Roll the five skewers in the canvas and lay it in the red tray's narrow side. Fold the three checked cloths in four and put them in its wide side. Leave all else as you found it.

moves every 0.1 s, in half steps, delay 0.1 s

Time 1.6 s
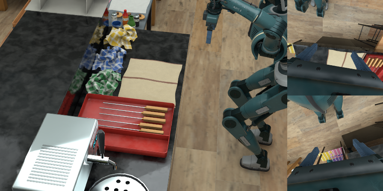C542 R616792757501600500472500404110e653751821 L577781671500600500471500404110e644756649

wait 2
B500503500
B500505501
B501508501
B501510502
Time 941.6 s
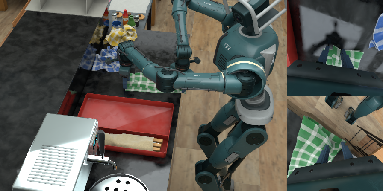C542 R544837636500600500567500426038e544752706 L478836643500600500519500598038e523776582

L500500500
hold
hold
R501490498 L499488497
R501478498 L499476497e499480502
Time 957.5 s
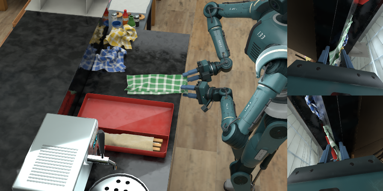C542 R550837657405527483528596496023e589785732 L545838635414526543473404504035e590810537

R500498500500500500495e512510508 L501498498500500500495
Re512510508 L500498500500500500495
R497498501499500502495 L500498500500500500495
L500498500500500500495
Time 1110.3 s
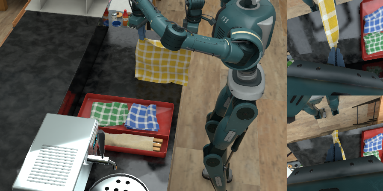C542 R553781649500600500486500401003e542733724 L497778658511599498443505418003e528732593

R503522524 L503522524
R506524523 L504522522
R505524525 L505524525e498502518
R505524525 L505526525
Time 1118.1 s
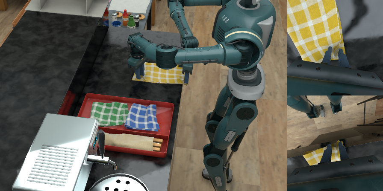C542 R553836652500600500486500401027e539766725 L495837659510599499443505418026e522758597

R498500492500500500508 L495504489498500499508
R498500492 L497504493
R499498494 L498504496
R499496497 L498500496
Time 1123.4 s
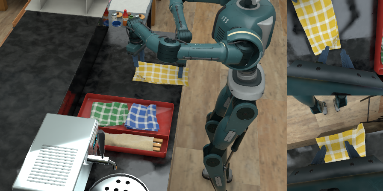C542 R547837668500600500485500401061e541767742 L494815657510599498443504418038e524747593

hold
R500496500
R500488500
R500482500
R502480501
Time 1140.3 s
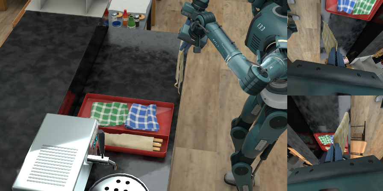C542 R542760638460590480592538487003e581729720 L539761614469587538408462513003e594733532

L499500502498500499500
hold
hold
hold
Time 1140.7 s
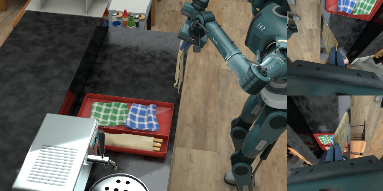C542 R542760639461590479592537487003e581730721 L539761614470588537408462514003e594733532

hold
L498502499
hold
hold
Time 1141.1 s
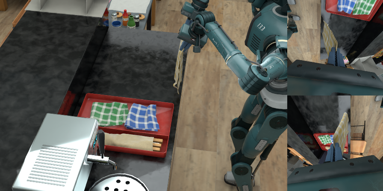C542 R542760639461590479592537487003e581730721 L539761614470588537408462514003e594733532

hold
hold
hold
hold
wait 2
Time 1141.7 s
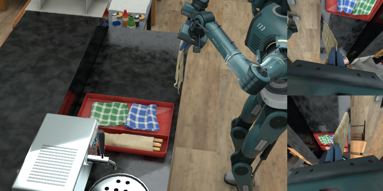C542 R542760639461590479592537487003e581730721 L539761614470588537408462514003e594733532

hold
hold
hold
B501502500
B503506500
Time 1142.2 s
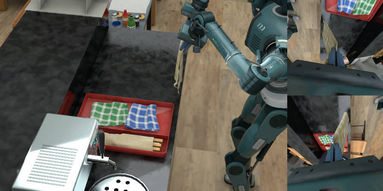C542 R542760638461590479592537487003e581730721 L539761614470588537408462514003e594733532

B505512500
B506518500
B508523500
B510528500
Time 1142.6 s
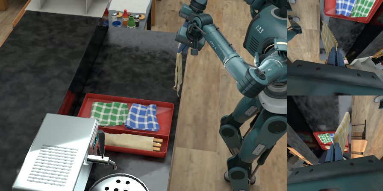C542 R539760633461590479592537487003e579730716 L536761608469588537408462514003e591733528

B511531499
B511533499
B512534500
B512535500
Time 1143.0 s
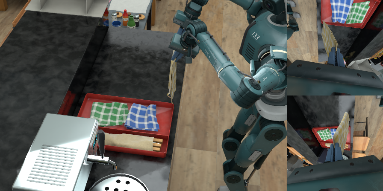C542 R532760620461590479592537487003e572730704 L529761595470588537408462514003e585733516

B512534499
B512533499
B511531500
B510527500
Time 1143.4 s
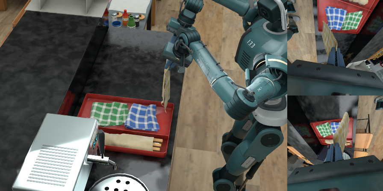C542 R525760606461590479592537487003e565730690 L521761581470588537408462514003e577733501

B508523500
B506518500
B504513500
B503507500
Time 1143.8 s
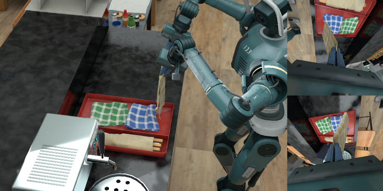C542 R520760597461590479592537487003e560730680 L517761572470588537408463514003e572733491

hold
hold
hold
hold
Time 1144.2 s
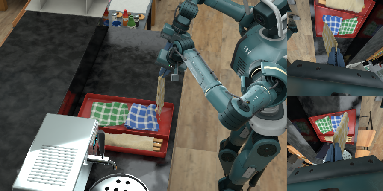C542 R520760596461590479592537487003e559730678 L516761572470588537408462514003e571733490

hold
hold
hold
hold
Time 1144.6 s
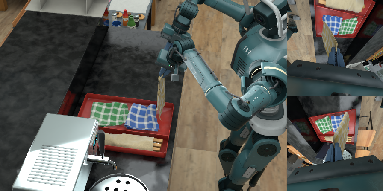C542 R520760596461590479592537487003e559730678 L516761571470588537408462514003e571733490

hold
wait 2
R498502499 L498502499
R495506497 L495504497
R493510493 L493508493
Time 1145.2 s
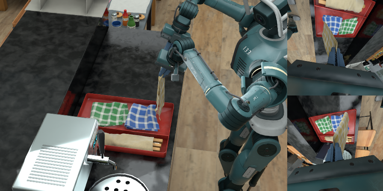C542 R519760596461590479592537487003e559730678 L516761571470588537408462514003e571733490

R493510493 L493510493
R492510494 L490510493
R491512496 L489510495
R491514496 L491510496500498500500
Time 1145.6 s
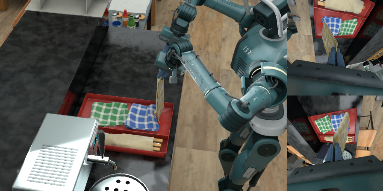C542 R518762594461590479592537487003e558731677 L514763570470588537408462514003e571735489

R489514498499500502500 L489510498
R488514499 L490512500
R490514500 L490514500499500502500
R489516502501500503500 L489514502
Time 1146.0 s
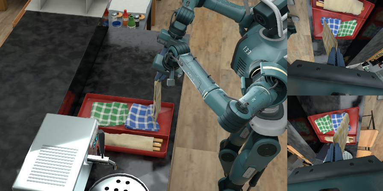C542 R516765594460589479592538486003e557733676 L512765569469588537408463513003e570735489

R489516502 L489516502501500503500
R486516503 L486516503
R484516502501500503500 L486518503501500503500
R484518502 L486518503
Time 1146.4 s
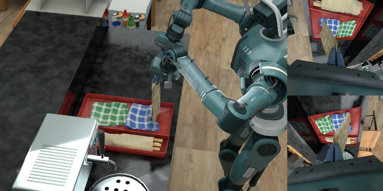C542 R513769594459589479591539487003e557735677 L509769570468587537409461513003e569737490

R486518503501500503500 L486518503501500503500
R485518504501500503500 L483518503501500503500
R482518505499500504500 L483518503502500504500
R481518504499500504500 L482518502501500506500
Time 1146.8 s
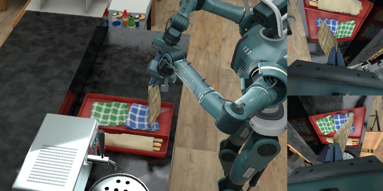C542 R510773595457588480590541487003e556737677 L506773570466587537410459513003e568738490

R482518502 L482518502
R482518502502500504500 L481518504499500504500
R481520504501500506500 L481520504501500506500
R481520504501500506500 L481520504e495500504
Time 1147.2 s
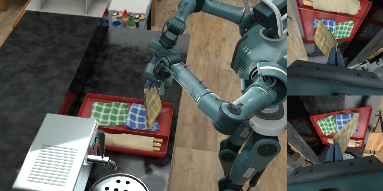C542 R505777595454587480589544487003e555740677 L502777571463585537411456513003e567739491

R479520503 L479520503502500504500
R478522504501500503500 L479520503501500506500
R478522504499500504500 L479522503
R478520504501500506500 L478522504501500503500
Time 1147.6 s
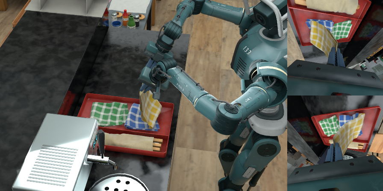C542 R501782596452585480588546487003e555742677 L497782571460584538413453513003e565740492

R478520504501500506500 L478520504501500506500
R479520503e498506496 L479520503501500506500
R479520503499500504500 L476520503501500506500
R478520504501500506500 L478520504
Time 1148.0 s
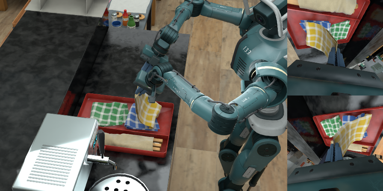C542 R496786597449584481586549487003e554745677 L492786572458582538414450513003e563742493

R478522504501500506500 L478520504501500503500
R479520503 L478518504501500506500
R479518503501500503500 L479518503501500506500
R479518503501500506500 L479518503501500506500
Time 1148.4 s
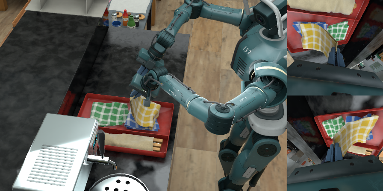C542 R491791597446582481584552488003e554748676 L487791573455581539416448512003e561744495

R479518505501500506500 L481518504
R479518505499500504500 L482518505501500503500
R481516504499500504500 L482516502501500506500e493502507
R483514503502500504500 L482514502501500506500e492500509
